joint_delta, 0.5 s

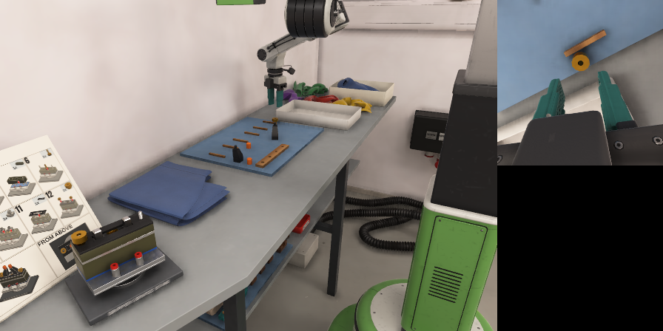R joints 85 88 -116 78 93 -65 -77, 678 -502 954, 0 0 -100, 94 -33 0, 42. Torso joints 551. Base. Camera -35 934 1397, 47 -78 -42, -86 -50 -3

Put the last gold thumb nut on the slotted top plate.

R484472480466491524505500 B500500500
